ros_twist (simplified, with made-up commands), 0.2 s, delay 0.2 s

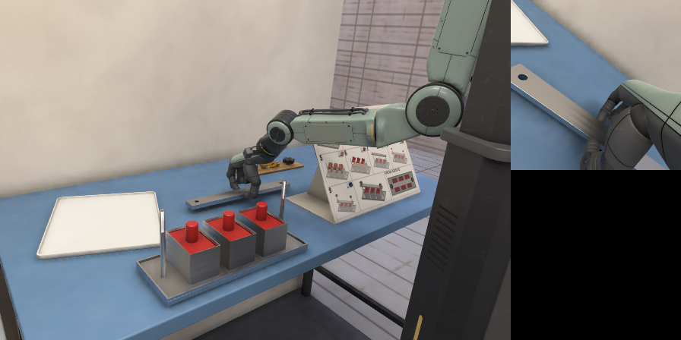R 439 317 14, 2 2 -100, 91 41 3, 17, tips 23 31 130, 23 80 131, 8 54 76, -13 51 68. Base. Camera -546 529 448, 91 -23 -33, -22 -97 6

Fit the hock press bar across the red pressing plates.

twist: {linear: {x: -0.004, y: -0.001, z: 0.031}, angular: {x: 0.00, y: 0.00, z: 0.00}}
gripper: {position: 0.002}
thumb: {thumb_x: 0.000, thumb_y: 0.000, thumb_z: 0.000}
index: {index_x: 0.000, index_y: 0.000, index_z: 0.000}
middle: {middle_x: 0.000, middle_y: 0.000, middle_z: 0.000}
ring: {ring_x: 0.000, ring_y: 0.000, ring_z: 0.000}
cmd_vel: {linear: {x: 0.000, y: 0.000}, angular: {z: 0.00}}
